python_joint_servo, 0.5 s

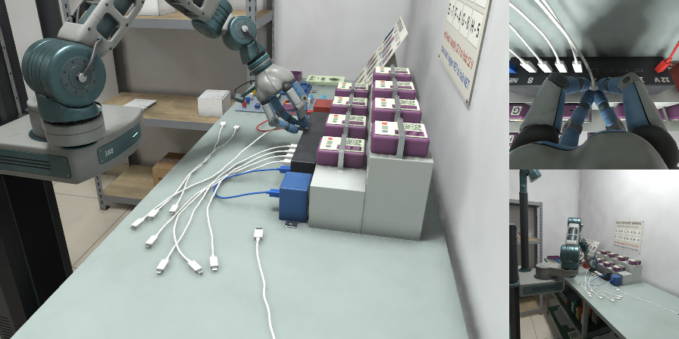R joints 44 -108 40 93 35 24 -4, 552 253 895, 58 2 -81, 55 73 42, 12, tips 0 -22 157, 21 0 156, 0 9 158, -10 0 159. Torso joints 575. Base. Camera 743 -795 1276, -26 86 -44, 96 28 -1
arm.servo_j([0.765, -1.890, 0.691, 1.622, 0.603, 0.426, -0.066])
arm.gripper.move(0.012)
arm.move_thumb(0.000, -0.022, 0.157)
arm.move_index(0.021, 0.000, 0.156)
arm.move_middle(0.000, 0.009, 0.158)
arm.move_ring(-0.010, 0.000, 0.159)
torso.move(0.575)
base.move(0.000, 0.000, 0.000)

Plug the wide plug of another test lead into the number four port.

arm.servo_j([0.776, -1.943, 0.655, 1.667, 0.620, 0.434, -0.033])
arm.gripper.move(0.000)
arm.move_thumb(0.000, -0.010, 0.152)
arm.move_index(0.004, 0.001, 0.148)
arm.move_middle(0.000, -0.012, 0.145)
arm.move_ring(0.013, 0.000, 0.145)
base.move(0.000, 0.000, -0.001)
